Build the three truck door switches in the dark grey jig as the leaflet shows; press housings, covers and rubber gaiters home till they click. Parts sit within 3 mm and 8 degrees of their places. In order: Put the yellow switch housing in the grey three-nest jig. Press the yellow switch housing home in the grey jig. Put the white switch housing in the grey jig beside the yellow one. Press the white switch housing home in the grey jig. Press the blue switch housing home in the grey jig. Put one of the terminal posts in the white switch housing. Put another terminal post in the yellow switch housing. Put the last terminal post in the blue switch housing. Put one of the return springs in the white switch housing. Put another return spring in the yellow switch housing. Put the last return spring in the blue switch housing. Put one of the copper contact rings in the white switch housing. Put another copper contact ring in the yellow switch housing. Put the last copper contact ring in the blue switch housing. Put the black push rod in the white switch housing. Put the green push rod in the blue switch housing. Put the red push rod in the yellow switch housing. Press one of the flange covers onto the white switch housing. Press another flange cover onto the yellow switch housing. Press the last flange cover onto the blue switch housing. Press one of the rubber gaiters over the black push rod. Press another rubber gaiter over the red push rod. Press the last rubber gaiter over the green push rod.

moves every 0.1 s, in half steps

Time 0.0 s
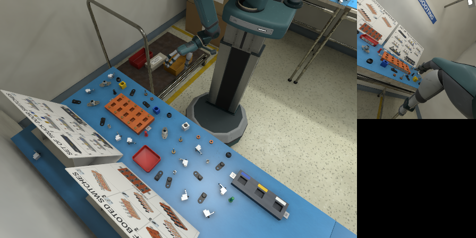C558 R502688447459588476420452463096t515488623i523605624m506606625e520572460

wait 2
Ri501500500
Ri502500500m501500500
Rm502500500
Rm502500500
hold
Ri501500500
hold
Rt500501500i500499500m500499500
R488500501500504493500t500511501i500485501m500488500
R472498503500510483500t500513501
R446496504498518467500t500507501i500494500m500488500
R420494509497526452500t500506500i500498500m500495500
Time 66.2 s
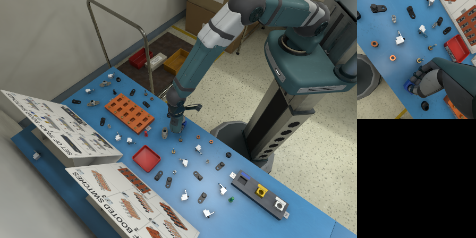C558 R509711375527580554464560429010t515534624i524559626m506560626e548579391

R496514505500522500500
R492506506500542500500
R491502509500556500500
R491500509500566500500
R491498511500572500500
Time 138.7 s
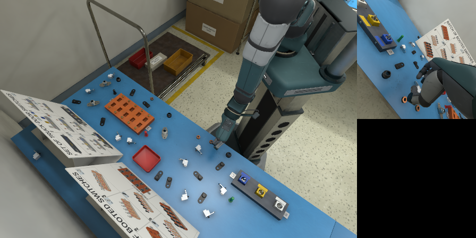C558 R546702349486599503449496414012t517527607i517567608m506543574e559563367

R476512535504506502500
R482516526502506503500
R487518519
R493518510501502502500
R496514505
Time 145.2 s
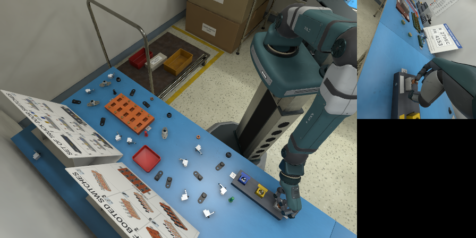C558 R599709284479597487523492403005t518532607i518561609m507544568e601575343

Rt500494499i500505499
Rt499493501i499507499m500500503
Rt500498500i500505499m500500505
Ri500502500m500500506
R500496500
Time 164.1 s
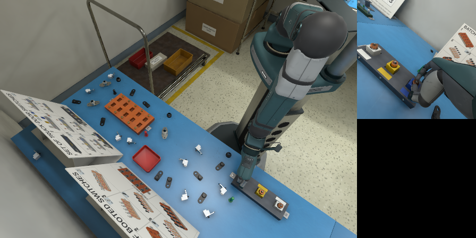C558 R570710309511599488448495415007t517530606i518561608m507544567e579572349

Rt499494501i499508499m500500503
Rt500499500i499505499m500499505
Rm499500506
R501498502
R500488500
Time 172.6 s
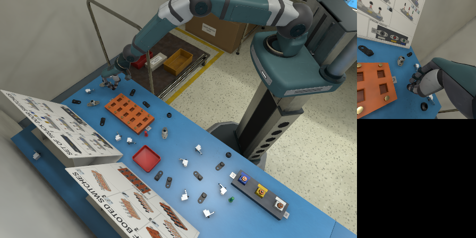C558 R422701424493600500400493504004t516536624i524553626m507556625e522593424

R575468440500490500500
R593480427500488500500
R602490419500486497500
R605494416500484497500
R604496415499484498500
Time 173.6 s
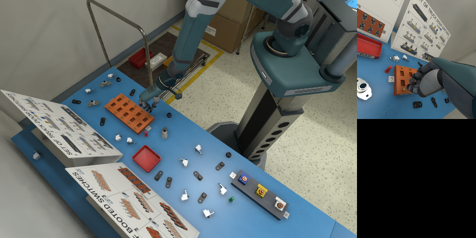C558 R474695384493600498403492475004t516536624i524553625m507556625e536562404

R604498412499476498500
R606498411499474498500
R606496411499472498500
R607498412499470498500
R607498412499470498500
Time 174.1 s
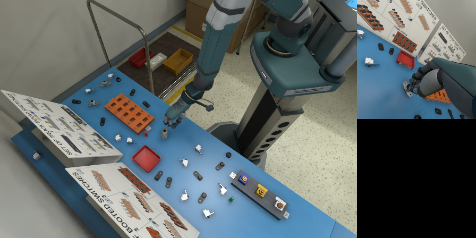C558 R502694362493600497412493453004t516536624i524553625m507556625e546557389

R607498412499468498500
R606496411499468498500
R606496411499466498500
R608498411499466498500
R608498411499466498500
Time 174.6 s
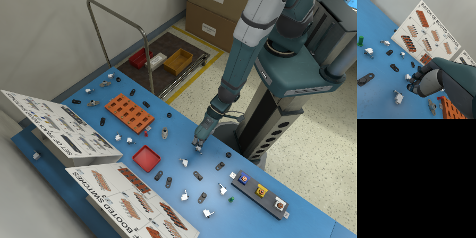C558 R530693340495600495430493429004t516536624i524553625m507556625e559555374

R608498411499464498500
R610498410499464498500
R610496410499466498500
R611496412499466498500
R611498412499466498500
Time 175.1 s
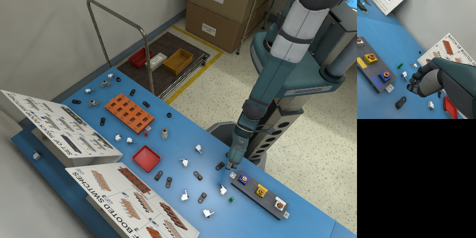C558 R558692318497600494456493411004t516536624i524553625m507556625e576554363

R610498413499468498500
R611498412499470498500
R610498413499470498500
R610502413500472500500
R608508417499474498500
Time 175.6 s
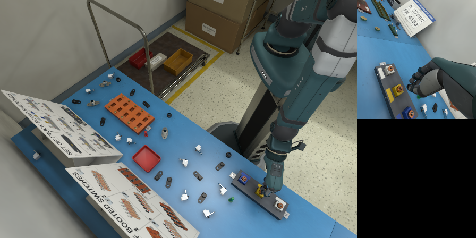C558 R586691295499600493482493402004t516536624i524553625m507556625e593557355

R591516431499480498500
R563524451499486498500
R536522471500492500500
R515512489
R506504498
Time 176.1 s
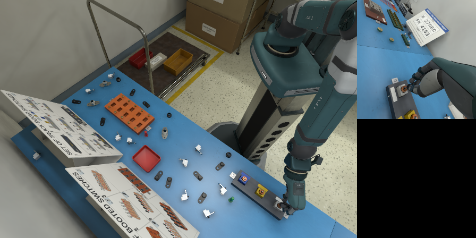C558 R600696284499600494494494400004t516536624i524553625m507556625e600563349

R503500500
hold
hold
R500508500499506496500
R501514502500512490500
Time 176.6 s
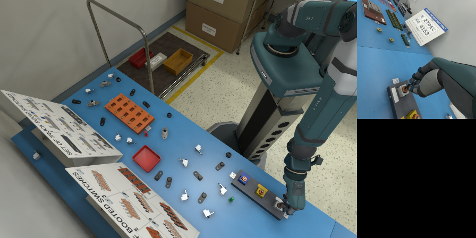C558 R600697285502600493491493401004t516536624i524553625m507556625e601564349

R501518502501510492500
R500516500
R500512500
hold
hold
Rt501503499m500498499
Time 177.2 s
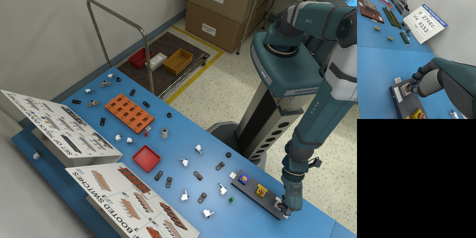C558 R601700285504600494487494401004t516536624i524553625m507556625e600567347

Rt500501500i500499500m500499500
Rt500499500i500501500m500501500
Rt500497500i500503500m500504500
Rt500495500i500506500m500506500
Rt499491500i500513500m500511500
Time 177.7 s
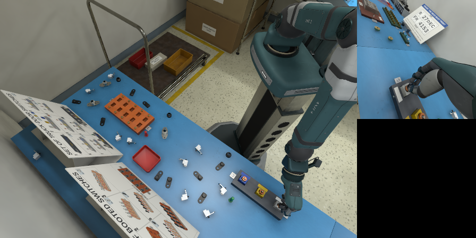C558 R601700285504600494487494401010t516533624i524556625m507559625e600567347

Rt499495500i500511500m500508500
Ri500507500m500504500
hold
hold
R498496501
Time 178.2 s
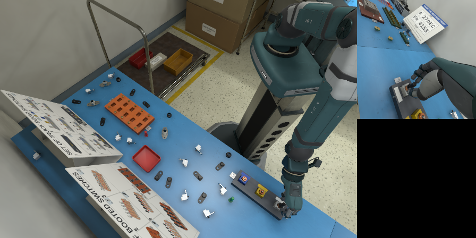C558 R601700285504600494487494401024t515528624i524567626m507566625e600567347

R498480501
R498464501
R488460504500502500500
R471466504498506501500
R438486510498512501500
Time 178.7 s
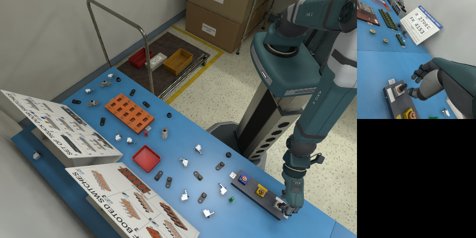C558 R596692285504600493484493401024t515528624i524567626m507566625e599561351

R405508515500516503500
R384520518501520504500
R375522519501520504500
R376522521501520504500
R386524521501518504500
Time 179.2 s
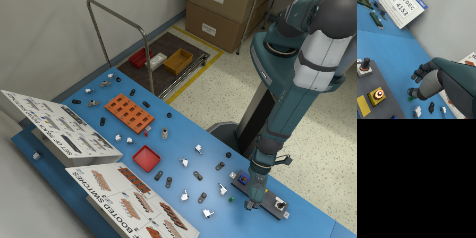C558 R566697290499600493467493406024t515528624i524567626m507566625e584564352

R419530514500514503500
R453532510501508502500
R479520505
R492508503
hold
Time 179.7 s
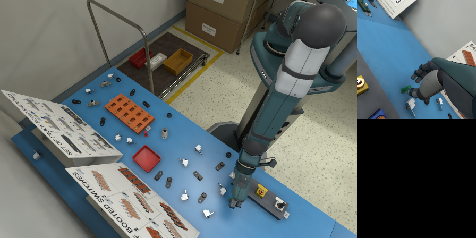C558 R557702291498600494462493408024t515528624i524567626m507566625e577569351

hold
R498514501
R498530501
R498536501
R500534500
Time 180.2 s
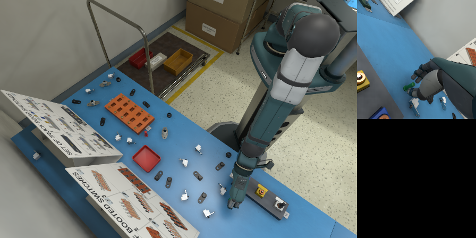C558 R557708292498600494462494408024t515528624i524567626m507566625e576574349

R501520502
hold
R500500500
hold
Rt500505500i499494500m500495500
hold
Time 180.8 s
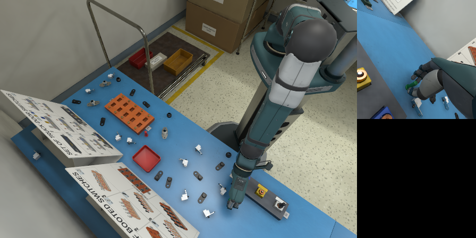C558 R557710291498600494463493408019t515530624i524564626m507564626e576576348

Rt500505500i500494500m500495500
Rt500504500i500494500m500495500
Rt500504500i500494500m500495500
Rt500504500i500494500m500494500
Rt500504500i500494500m500494500
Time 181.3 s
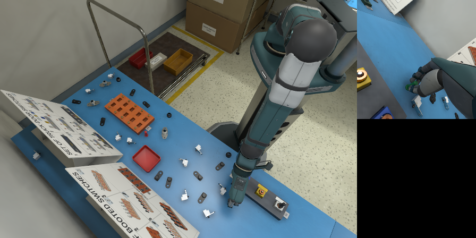C558 R557710291498600494463493408005t515535625i524555626m507556626e576576348

Rt500499500i500497500m500497500
Rt500504499i499498499m500499499
hold
R501498502
R500482500
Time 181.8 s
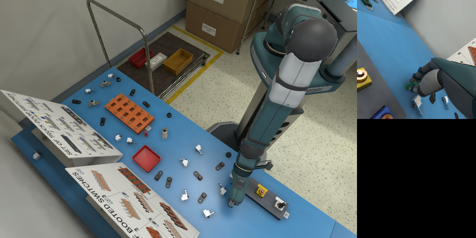C558 R557710292498600494463493408004t515536625i524555626m507556626e576576348

R500464500
R500450503
R502446506
R515452521500498500500
R533460542
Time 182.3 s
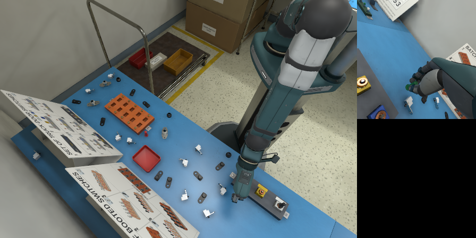C558 R559697295497600494463493407004t515536625i524555626m507556626e578565353

R551466567500496500500
R559474578500494500500
R548492562500494500500
R530506538
R513510515502498499500
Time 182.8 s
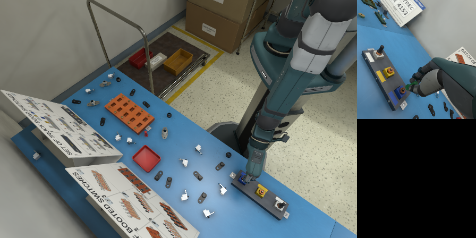C558 R570694309498600493467493406004t515536625i524555626m507556626e583557358

hold
hold
hold
R500510500503500498500
R500518500505500496500
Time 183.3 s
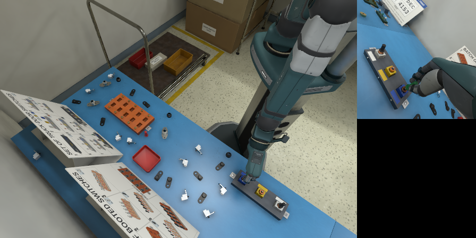C558 R570696310499600495467495406004t515536625i524555626m507556626e583558357

R500518500503500498500
R501514502
R501508502
R500504500
hold
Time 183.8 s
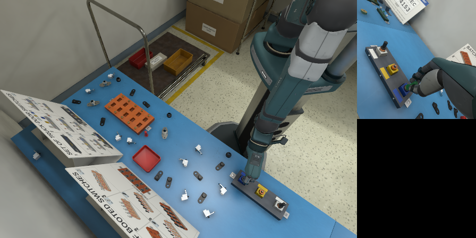C558 R571698310499600496467496406004t515536625i524555626m507556626e582560355

hold
Rt500502499
Rt500501500i500499500m500499500
Rt500499500i500501500m500501500
Rt500497500i500503500m500504500
Rt500495500i500506500m500506500
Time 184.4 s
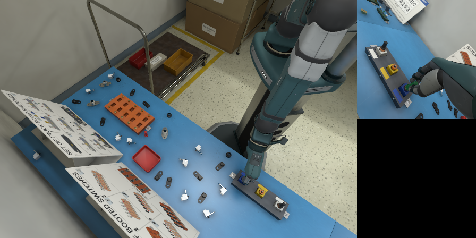C558 R571698310499600496467496406007t515534625i524556626m507557626e582560355

Rt500492500i500511500m500509500
Rt500495500i500508500m500506500
hold
hold
hold
R500496500
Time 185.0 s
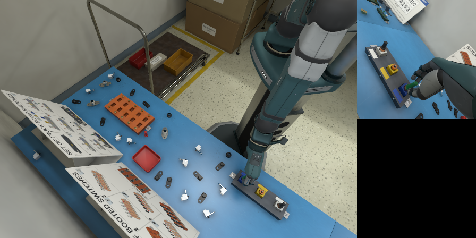C558 R571698310499600496467496406022t515528625i524565626m507565626e582560355

R500482500
R498466501500500500500
R498458507
R492460516500504500500
R477478539500510500500
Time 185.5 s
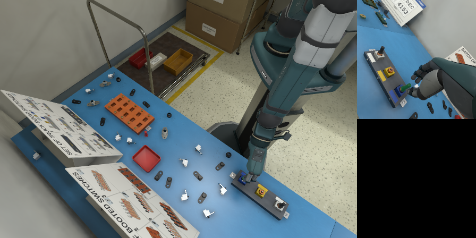C558 R570690311499600496466496406022t515528625i524565626m507565626e583553361

R461496565500516500500
R451506585500520500500
R447508590500522500500
R458508575500520500500
R469506552500514500500
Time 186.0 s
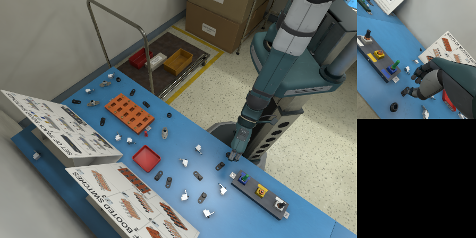C558 R559691331499600495450495413022t515528625i524565626m507566626e574552366

R483504527
R493502510503502500500
hold
R497500500500500500500
hold
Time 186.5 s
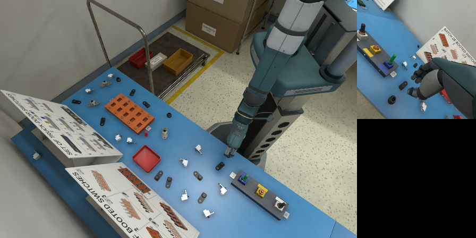C558 R557691334498600496447496415022t515528625i524565626m507566626e572552367

B500500499
B500500490
B500500475
B500500464
B500500467
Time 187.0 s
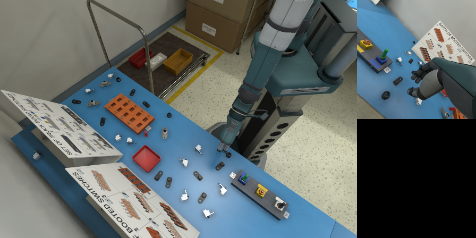C558 R550691339498600496441496419022t515528625i524565626m507566626e569552370

B500500482
B506500496
B517500501
B530500502
B542500501
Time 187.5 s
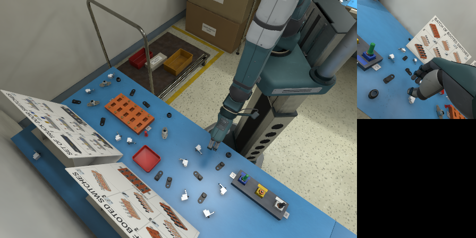C558 R540691340498600496440496420022t515528625i524565626m507566626e560552372

B552500501
R500500500 B559500501
B563500500
B565500500
B563500500
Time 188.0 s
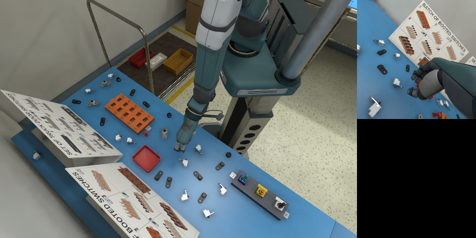C558 R507691338498600496440496420022t515528625i524565626m507566626e529552370

B559500500
B551500500
B542500500
B530500500
B518500500
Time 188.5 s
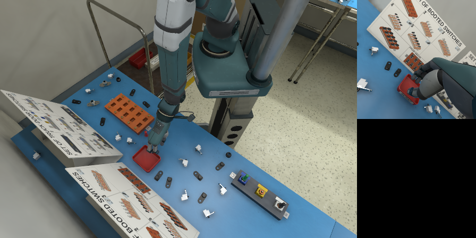C558 R484692336498600496440496420022t515528625i524565626m507566626e504552368

B506500503
B500500514
B499500532
R502500499 B500500549
B500500559
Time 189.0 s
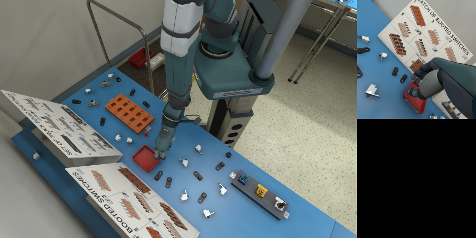C558 R493691329498600496449496414022t515528625i524565626m507566626e507552364

B500500560
B500500552
B500500538
B500500519
R498500501
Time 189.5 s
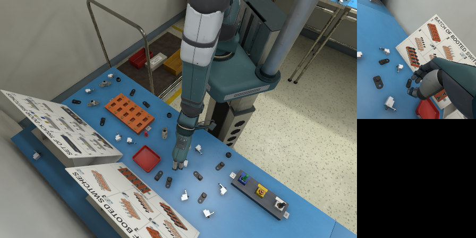C558 R507691321499600496461496408022t515528625i524565626m507566626e517552356

hold
hold
hold
hold
R487504512501502502500m500501500
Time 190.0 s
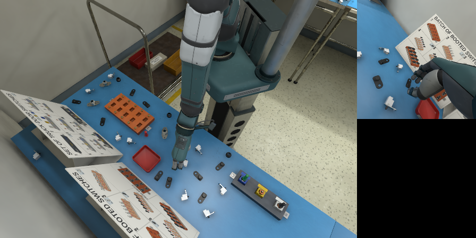C558 R506691322499600496461496408022t515528625i524565626m507566626e517552357

R468508528502506503500
R445516547504512505500
R429520562505516506500
R417524573508520507500
R413526578508522507500
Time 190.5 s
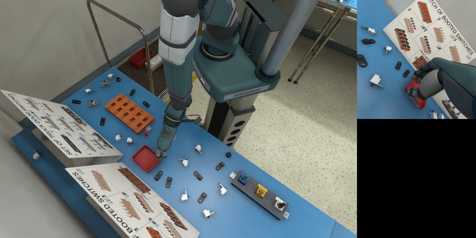C558 R489696336494600501449498414023t515528625i524565626m507566626e504556360

R412526584508522507500
R415524587508522507500
R422516589504522509500
R434512590502522513500
R453508574499516513500
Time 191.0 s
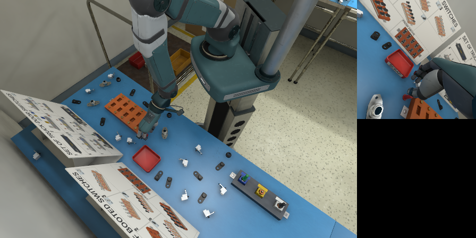C558 R470701358486599507433496426023t515528625i524565626m507566626e486562370

R472508553500510510500
R486504528499506506500
R495502511500502503500
R498500504
hold
hold
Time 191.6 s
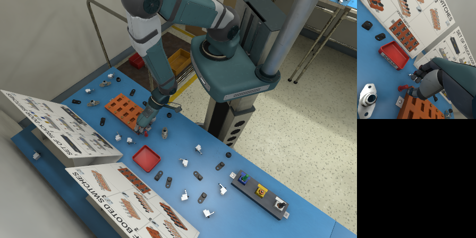C558 R467702363483598507431493428023t515528625i524565626m507566626e481565374

hold
R500518500
R500536500
R500542500
R500536500
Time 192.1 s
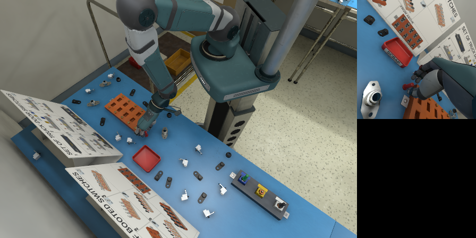C558 R467709363483598507431493428023t515528625i524565626m507566626e478572372

R503522500
hold
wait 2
Rt500506500i500493500m500494500
hold
Rt500506499i500492499m500494499
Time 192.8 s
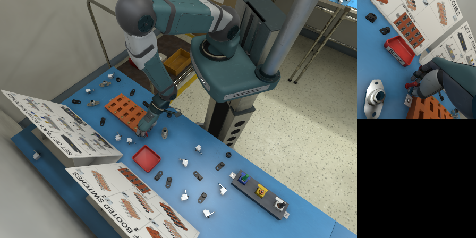C558 R468711363483598507431493428015t515532625i524561626m507562626e476575371

Rt500505499i500492499m500494499
Rt500504500m500494500
Ri500495500
Rt500500499i500499500m499500500
Rt500502499m499499499
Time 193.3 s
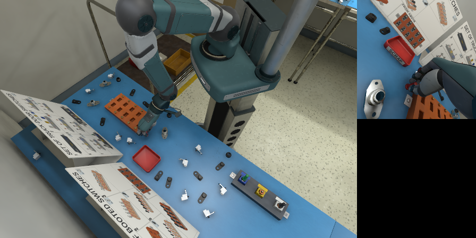C558 R468711363483598507431493428005t515535625i524553626m507557626e476575371

R500490500t500504498i499498499m499497498
R500470500t501505499m500497499
R500456500i499497499
R502452499t500503500
R509458481502494496500
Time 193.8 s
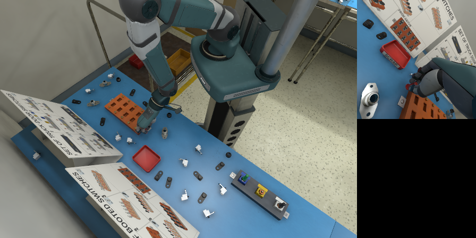C558 R468703363483598507431493428004t515536624i524553625m506556625e480566374

R523472451504484495500
R542484422505474494500
R560490399506466491500
R573488390506462491500
R586486393504462495500
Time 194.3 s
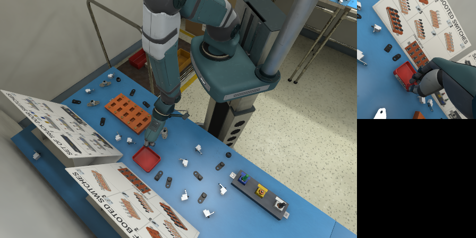C558 R480698343487599508450501413004t515535625i524552625m506556625e496557364

R596484401499464498500
R605484406496464498500
R612484413494464499500
R618486421494464499500
R623488431494464499500
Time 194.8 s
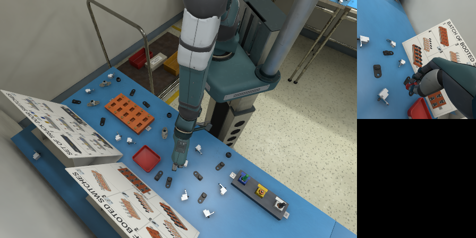C558 R506694319486599502482499402004t515535625i524552625m506556625e518554355

R626488435494466499500
R629490443494466499500
R632492451496466498500
R635494458496468498500t500504499i500499500
R637494464496468498500
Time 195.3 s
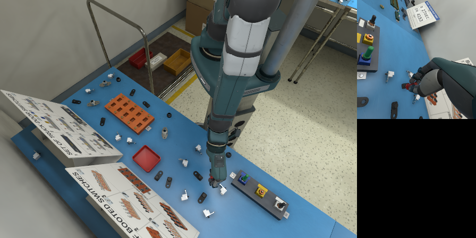C558 R539691305487599494513496401004t515535625i524553625m506556625e539553351

R639496470498468497500
R640496475498470497500
R639498480498472497500
R634504484498472497500
R613516489499478498500
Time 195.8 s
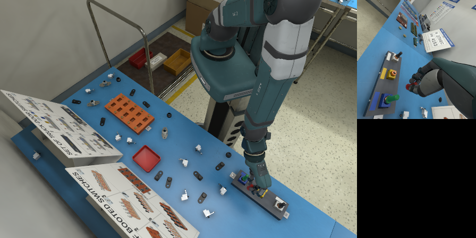C558 R574691298491599490539494408004t515536625i524553626m506556625e558555351

R578526495500486497500
R543524498500492497500
R518514501
hold
R501500502499500498500
